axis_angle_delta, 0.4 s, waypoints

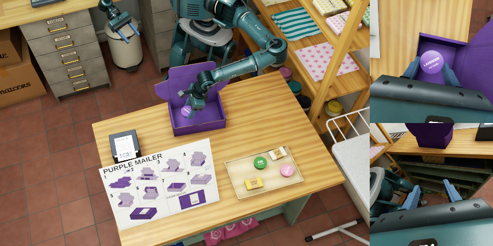R 311 -179 1016, 8 86 -50, 100 -9 1, 58. L 469 312 1005, 26 -23 -94, -66 -75 0, 55. Base. Camera 1210 963 2442, -40 -36 -84, -64 77 -3

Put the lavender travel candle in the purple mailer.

right position: 0.0 0.0 0.0; rotation: -0.39 -0.89 0.24 0.1
left position: -0.2 -2.2 0.0; rotation: 0.01 -0.02 -1.00 4.8; gripper: 4.9
base: 0.0 0.0 0.0
